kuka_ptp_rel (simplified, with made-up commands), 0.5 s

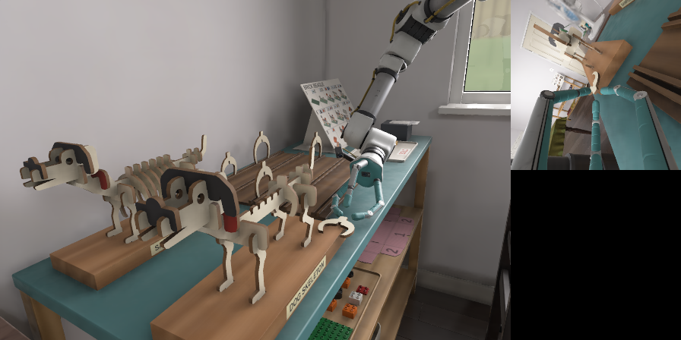R joints 18 80 -76 102 -161 -41 24, 319 -213 41, 46 85 -27, -13 -24 -96, 23, tips 0 -18 200, 15 8 200, -15 9 200. Torso joints 459. Base. Camera 471 460 342, 6 -95 -29, -100 -4 -5

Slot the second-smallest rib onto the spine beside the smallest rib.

PTP_REL {A1 0.16, A2 -0.68, A3 0.01, A4 0.13, A5 0.00, A6 0.81, A7 -0.11}
GRIP(22.7)
